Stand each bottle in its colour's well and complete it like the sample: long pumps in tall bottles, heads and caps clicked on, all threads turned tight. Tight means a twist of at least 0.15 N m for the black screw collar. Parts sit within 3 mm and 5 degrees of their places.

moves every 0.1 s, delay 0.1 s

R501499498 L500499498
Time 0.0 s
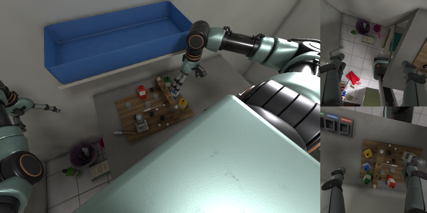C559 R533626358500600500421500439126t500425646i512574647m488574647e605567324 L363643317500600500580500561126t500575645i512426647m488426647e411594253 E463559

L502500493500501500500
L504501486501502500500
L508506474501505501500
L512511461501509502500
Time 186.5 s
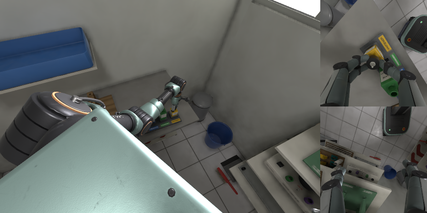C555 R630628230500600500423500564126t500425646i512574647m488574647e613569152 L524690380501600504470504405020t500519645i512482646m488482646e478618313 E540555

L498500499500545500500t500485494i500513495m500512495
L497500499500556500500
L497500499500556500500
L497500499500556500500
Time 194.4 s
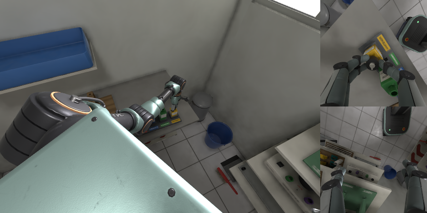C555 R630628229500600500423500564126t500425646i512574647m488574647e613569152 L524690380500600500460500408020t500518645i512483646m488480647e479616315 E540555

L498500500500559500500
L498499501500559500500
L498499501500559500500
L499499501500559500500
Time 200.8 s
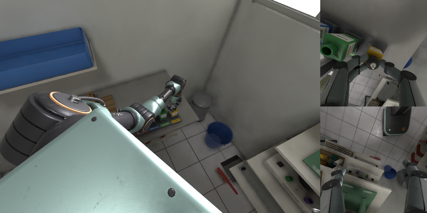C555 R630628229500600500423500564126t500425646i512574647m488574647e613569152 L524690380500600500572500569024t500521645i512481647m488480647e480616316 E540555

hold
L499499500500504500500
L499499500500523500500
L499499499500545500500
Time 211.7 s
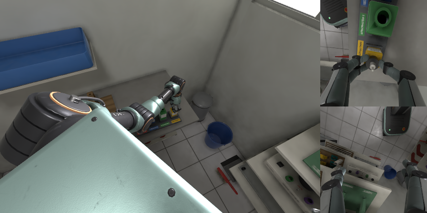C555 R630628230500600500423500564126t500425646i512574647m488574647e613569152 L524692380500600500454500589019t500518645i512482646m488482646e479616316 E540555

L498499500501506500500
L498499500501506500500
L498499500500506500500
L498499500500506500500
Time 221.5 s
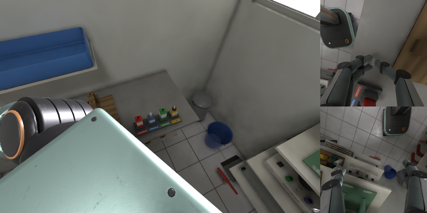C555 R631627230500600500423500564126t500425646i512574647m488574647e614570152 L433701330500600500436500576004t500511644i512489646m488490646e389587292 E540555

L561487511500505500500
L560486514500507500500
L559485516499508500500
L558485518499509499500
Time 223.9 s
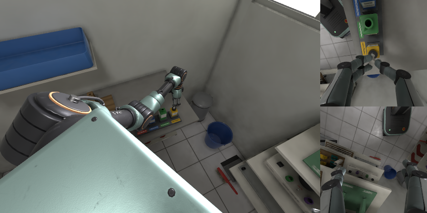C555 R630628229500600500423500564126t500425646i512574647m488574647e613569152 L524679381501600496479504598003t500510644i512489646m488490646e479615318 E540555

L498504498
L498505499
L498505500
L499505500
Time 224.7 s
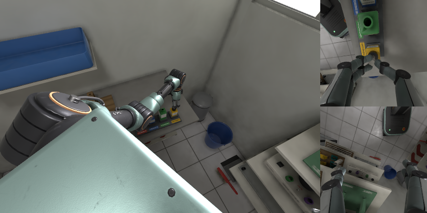C555 R630628230500600500423500564126t500425646i512574647m488574647e613569152 L524683381502600496479504598003t500510644i512490646m488490646e478615318 E540555

L498507499
L498509499
L498510499
L498511499
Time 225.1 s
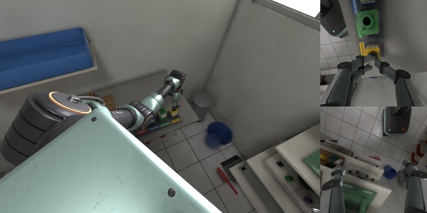C555 R630628230500600500423500564126t500425646i512574647m488574647e613569152 L524684382502600496479504598003t500510644i512490645m488491646e479614319 E540555

Lt500487494
hold
L498504498
L498501499
L498500499
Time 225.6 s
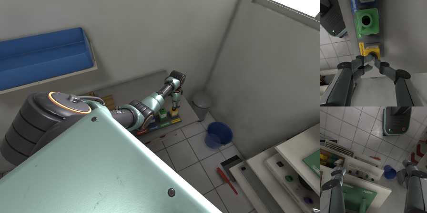C555 R630628230500600500423500564126t500425646i512574647m488574647e613570152 L524685382502600496479504598002t500510644i512490645m488491646e479614319 E540555

hold
hold
hold
L499500499t500493497i500506498m500506498
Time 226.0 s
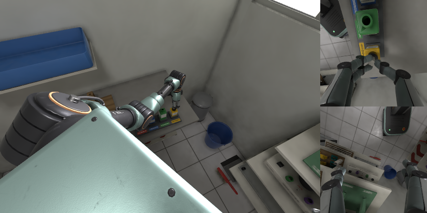C555 R630628230500600500423500564126t500425646i512574647m488574647e613569152 L524685381502600496479504598002t500510644i512490646m488491646e479614318 E540555

L499500499500501500500t500499500i500501500m500501500
Lt500501500i500499500m500499500
L499498499500499500500t500502500i500498500m500498500
L499490499t500503500i500496500m500497500
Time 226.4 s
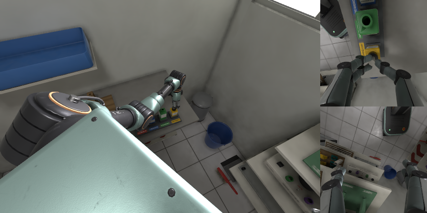C555 R630628230500600500423500564126t500425646i512574647m488574647e613569152 L524685381502600496480504598005t500511645i512489646m488489646e479614318 E540555

L496481500500498500500t500506500i500493500m500493500
L486482500501494500500t500516500i500483500m500483500
L473489500503489501500t500518500i500483500m500482500
L457493500504485502500i500488500
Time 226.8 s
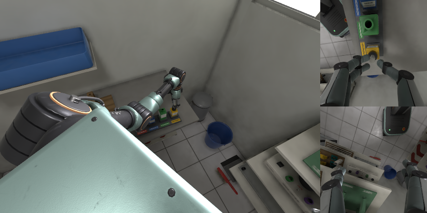C555 R630628229500600500423500564126t500425646i512574647m488574647e613569152 L522679381502600497475504597021t500519645i512481646m488482646e476616317 E540555

L444494501505482504500t500506500m500494500
L437495501506481505500
L438496501507481505500
L439497501507482506500
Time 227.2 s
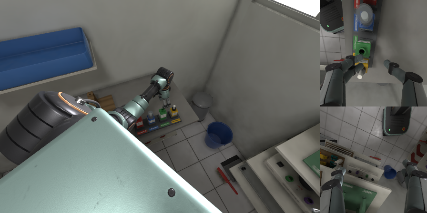C555 R630628229500600500423500564126t500425646i512574647m488574647e613569152 L502677381496600504453495588046t500532645i512469646m488469646e459621313 E540555

L437498501507483507500
L439499500507484506500
L438498500507483506500
L438498499506483507500
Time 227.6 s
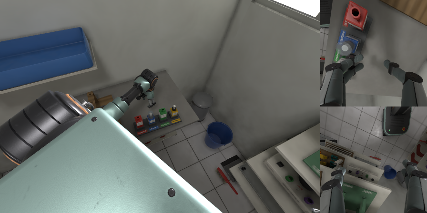C555 R630628230500600500423500564126t500425646i512574647m488574647e613569152 L476676382486598512434481573046t500532645i512469646m488469646e437619310 E540555

L438498499506483507500
L439498498507483507500
L439497498507483508500
L440497497507483508500
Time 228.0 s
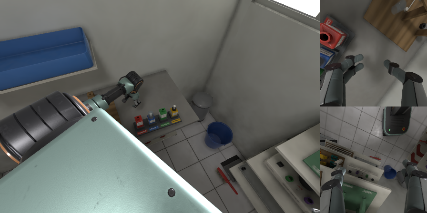C555 R630627230500600500423500564126t500425646i512574647m488574647e614569152 L450676382473595517421468552046t500532645i512469646m488469646e418610310 E540555

L438497496507482508500
L438496495507482508500
L439496495507481507500
L440497494507481507500
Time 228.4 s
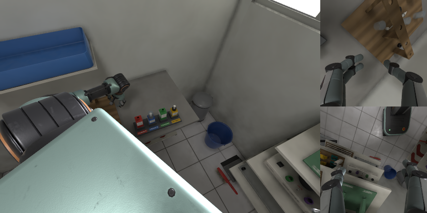C555 R630627230500600500423500564126t500425646i512574647m488574647e614570152 L424674380458589517415454526046t500532645i512469646m488469646e404597310 E540555

L439497493507480507500
L439497492508480507500
L440498491509479507500
L440501489511478506500
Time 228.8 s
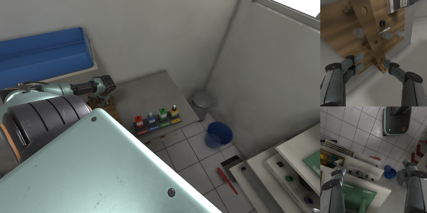C555 R631627230500600500423500564126t500425646i512574647m488574647e614570152 L402673378446583513416446501046t500532645i512469646m488469646e396583313 E540555

L441506487513478503500
L444514485518479499500
L448523483522480494500
L459532482524482487500
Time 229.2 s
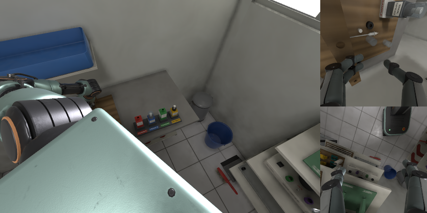C555 R631627230500600500423500564126t500425646i512574647m488574647e614570152 L378675374438578508425444466046t500532645i512469646m488469646e393576313 E540555

L472536483524486482500
L481536486523489479500
L488530490520493480500
L492522495515496485500
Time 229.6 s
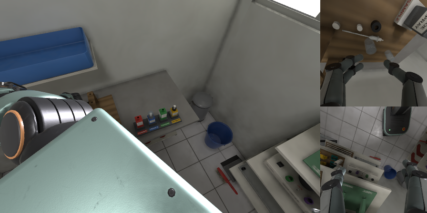C555 R631627230500600500423500564126t500425646i512574647m488574647e614570152 L362691367453585524429480432046t500532645i512469646m488469646e390578305 E540555

L495515498509498491500
L499507501
hold
L500500501500500500500
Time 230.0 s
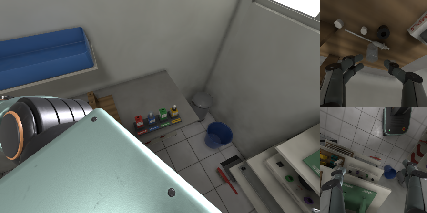C555 R631627230500600500423500564126t500425646i512574647m488574647e614570152 L360698366464587535431501427046t500532645i512469646m488469646e390584299 E540555

hold
L500499499
hold
hold
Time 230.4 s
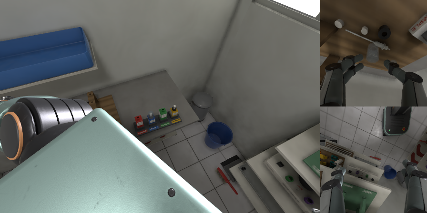C555 R631627230500600500423500564126t500425646i512574647m488574647e614570152 L360698366465587535431501427046t500532645i512469646m488469646e390584299 E540555

L497504502
L496509505
L496513506501500500500
L495514506
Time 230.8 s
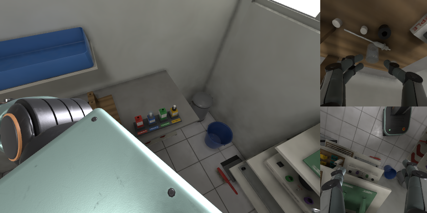C555 R631627230500600500423500564126t500425646i512574647m488574647e614570152 L359700367465587535431501427046t500532645i512469646m488469646e392588298 E540555

L495512505
L496509503
L498504501
L499501500
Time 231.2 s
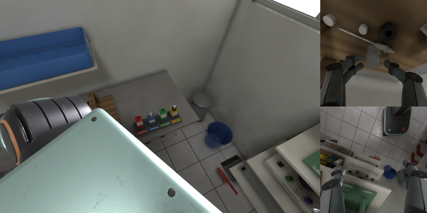C555 R631627230500600500423500564126t500425646i512574647m488574647e614570152 L357705370465586536431502428046t500532645i512469646m488469646e397596299 E540555

hold
hold
Lt500497500i500504500m500504500
Lt500489500i500511500m500512500
Lt500489500i500511500
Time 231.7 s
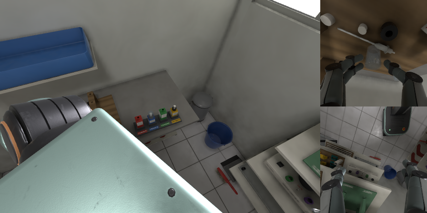C555 R631627230500600500423500564126t500425646i512574647m488574647e614570152 L357706370464586536431502428045t500531645i512469646m488470646e398597299 E540555

Lm500507500
Lt500496499i500502499m500502499
Lt500489496i500507497m500508497
Lt500482492i500513495m500513495
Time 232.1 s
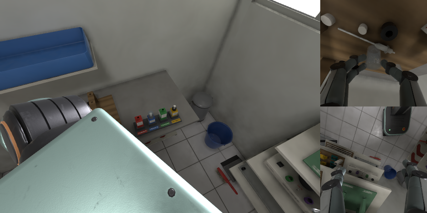C555 R631627230500600500423500564126t500425646i512574647m488574647e614570152 L357706370464586536431502428031t500525646i512476647m488477647e397597299 E540555

Lt500483493
L500498499t500482493i500515496m500515495
L501490500498500501500
L502479500494501503500
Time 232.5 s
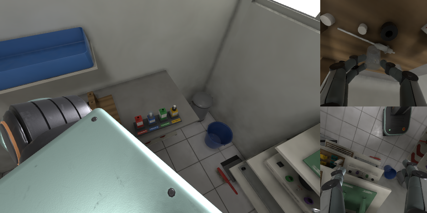C555 R631627230500600500423500564126t500425646i512574647m488574647e614570152 L357706370465586536431502428029t500523645i512477646m488477646e397596299 E540555

L508467501488501508500
L515459502481502513500
L525455503478503516500
L533456503478504516500
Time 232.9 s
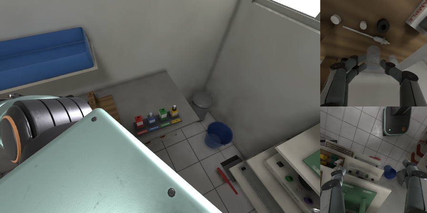C555 R631627230500600500423500564126t500425646i512574647m488574647e614570152 L360694370456587523431483430029t500523645i512477646m488477646e392584304 E540555

L542459503481506514500
L550462503483507511500
L556469503486508508500
L558477503490509504500
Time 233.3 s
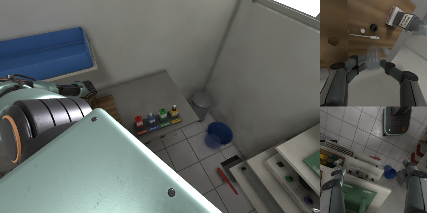C555 R631627229500600500423500564126t500425646i512574647m488574647e614570152 L373679371441581506432454443029t500523645i512477646m488477646e393576313 E540555

L560484503493509500500
L562488504496510497500
L562491505498510495500
L561494505500510494500
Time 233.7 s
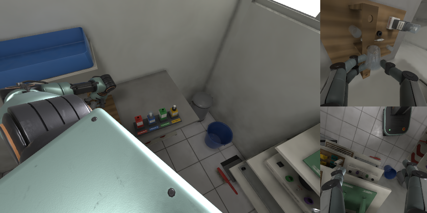C555 R631627230500600500423500564126t500425646i512574647m488574647e614570152 L401670373439579504426445460029t500523645i512477646m488477646e398586313 E540555

L563496504501510492500
L562497503502510491500
L560497503502510491500
L562498503503510490500
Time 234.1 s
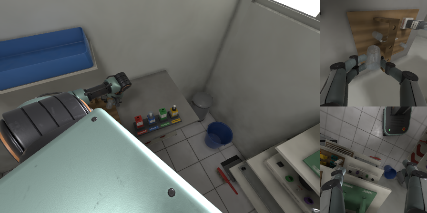C555 R630627229500600500423500564126t500425646i512574647m488574647e614570152 L427668375449585512416454471029t500523645i512477646m488477646e406599310 E540555

L562498502503510490500
L560498502504510490500
L562498501504510490500
L561498501504510490500
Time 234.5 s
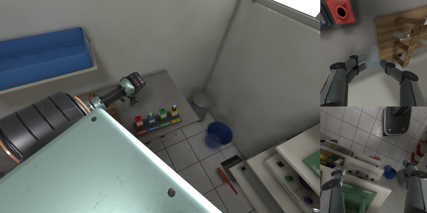C555 R630627229500600500423500564126t500425646i512574647m488574647e614570152 L453667377464590522407467482029t500523645i512477646m488477646e419613307 E540555

L560498501504510490500
L560499501505510490500
L561499501505510490500
L561500501505510490500
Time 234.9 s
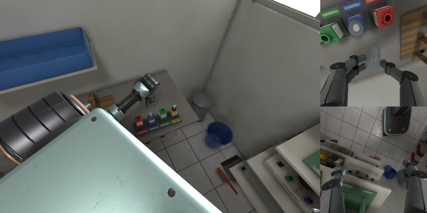C555 R630627230500600500423500564126t500425646i512574647m488574647e613569152 L479667378481593532402481495029t500523645i512477646m488477646e437623302 E540555

L560501501505510490500
L559502500505511491500
L558505499505511491500
L552509499505510493500
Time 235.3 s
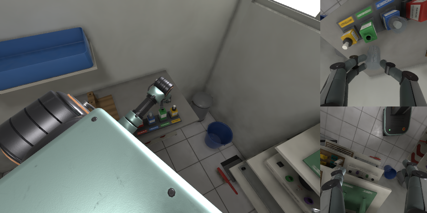C555 R630628230500600500423500564126t500425646i512574647m488574647e613569152 L505668379498592540401494508029t500523645i512477646m488477646e455628296 E540555

L539512499504508495500
L523514500503506497500
L510518500
L502520500
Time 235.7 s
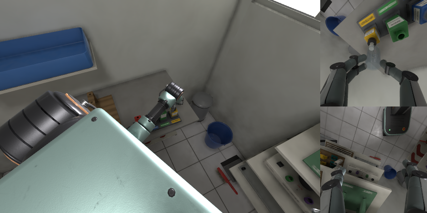C555 R630628230500600500423500564126t500425646i512574647m488574647e613569152 L522672379509589544402500519029t500523645i512477646m488477646e466629292 E540555

L498513499500500499500
L498505499
hold
hold
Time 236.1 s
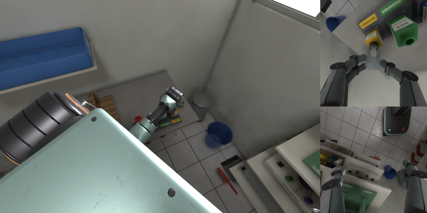C555 R630628230500600500423500564126t500425646i512574647m488574647e613569152 L524678379511589545402501521029t500523645i512477646m488477646e467629291 E540555

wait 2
L498499500t500483494i500516495
L497499500
L498499500
hold
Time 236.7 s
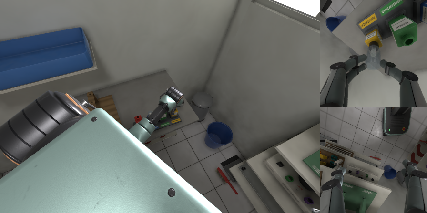C555 R630628230500600500423500564126t500425646i512574647m488574647e613569152 L524678379511589545402501521029t500523645i512477646m488477646e467629292 E540555

L499499500
hold
L499500500
L499502500499500499500
L499504500
L499505500
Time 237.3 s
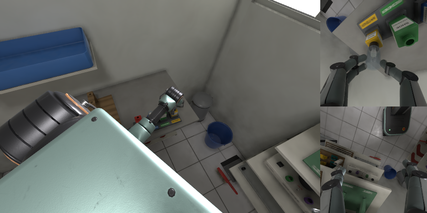C555 R630628230500600500423500564126t500425646i512574647m488574647e613569152 L524679380511589544402502521029t500523645i512477646m488477646e467629292 E540555

L499505500
L499505500
L499505499
L498505499
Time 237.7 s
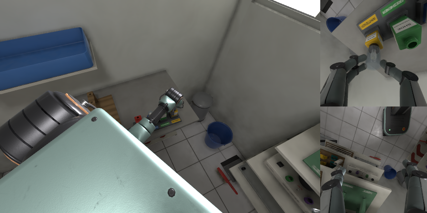C555 R630628230500600500423500564126t500425646i512574647m488574647e613569152 L524681380511589544402502521029t500523645i512477646m488477646e467629292 E540555

L498506499
L498504500
hold
hold
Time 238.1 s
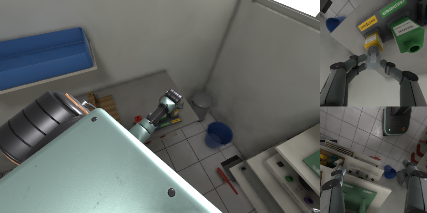C555 R630628230500600500423500564126t500425646i512574647m488574647e613569152 L524683379511589544402502521029t500523645i512477646m488477646e467629292 E540555

L499499500
L499500500501500500500
L499501501
L499503500
L499504500
L499506500
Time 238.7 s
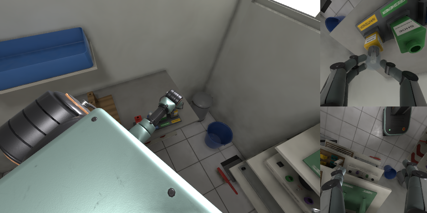C555 R630628230500600500423500564126t500425646i512574647m488574647e613569152 L524684380511589544402502521029t500523645i512477646m488477646e467629292 E540555

L499506500
L498507499
hold
hold
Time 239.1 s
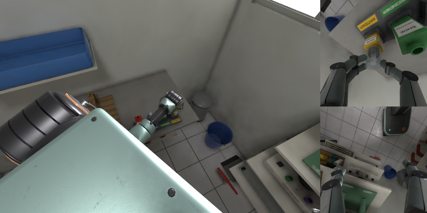C555 R630628230500600500423500564126t500425646i512574647m488574647e613570153 L524685380512588545402502521029t500523645i512477646m488478646e467629293 E540555

L499504500
L498501500
L498499500
hold
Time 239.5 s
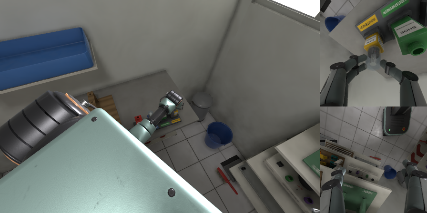C555 R630628230500600500423500564126t500425646i512574647m488574647e613570153 L524685380511589545402502521029t500523645i512477646m488478646e467629293 E540555

hold
hold
Lt500488497i500510497m500509498
L499500500500501500500t500497499i500503499m500502499
